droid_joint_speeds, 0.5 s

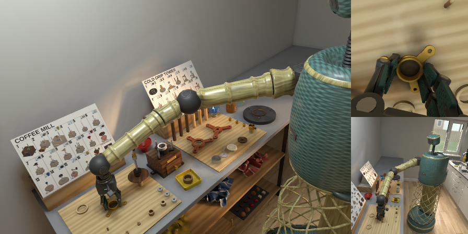R joints 83 7 75 44 -84 -74 -65, 982 -5 34, 1 -1 -100, 98 21 1, 51. Torso joints 713. Base. Camera 585 813 968, 6 -85 -52, -99 0 -11

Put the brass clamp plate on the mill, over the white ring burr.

[0.18, 0.07, 0.04, 0.17, 0.05, -0.15, 0.07, 0.60, -0.001, 0.000, 0.000, 0.000]
